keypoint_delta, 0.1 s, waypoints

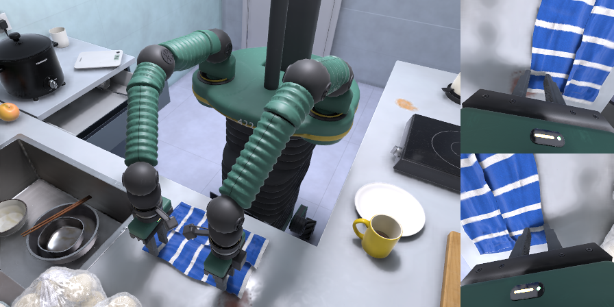R -188 786 483, 0 100 1, -46 0 -89, 31. L -9 785 391, -1 100 1, 46 0 89, 31. Base. Camera 1669, 0 68 73, 100 0 0

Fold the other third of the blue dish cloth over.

R496512500501499500500499500 L502512501500500500496498492 B500501500
